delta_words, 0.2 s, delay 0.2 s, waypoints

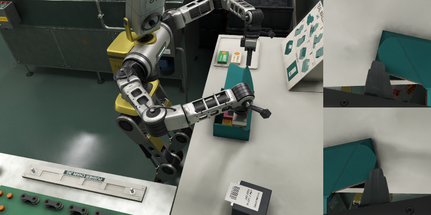R 201 882 776, 8 96 28, -27 29 -92, 0. L 305 882 1137, -8 96 -28, -26 -29 -92, 0. Base. Camera 1072, -8 70 71, 99 11 0

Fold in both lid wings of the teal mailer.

R left 16 down 6 away 11 tipaway 2 tipleft 3 L left 20 down 6 near 1 tipaway 1 tipleft 4 B500500500
